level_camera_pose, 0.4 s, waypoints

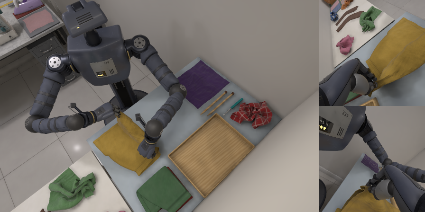R -300 863 444, 29 93 23, 73 -38 57, 0, tips 12 42 123, 22 50 126, 4 48 124, -12 47 122, -28 48 109. L -118 921 263, 22 96 19, 71 -29 64, 0, tips 15 -35 125, 21 -49 125, 3 -50 125, -12 -47 122, -28 -49 110. Base. Camera 1835, -7 88 48, 100 8 0
R425716361529593523573462557000t500500500i500500500m500500500r500500500l500500500 L470730316522596519571471564000t500500500i500500500m500500500r500500500l500500500 B500500500

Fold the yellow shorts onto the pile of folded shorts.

Rt509531483i496477489m500493496 L470730316522596520571471564000t505461480i498521490m501509495
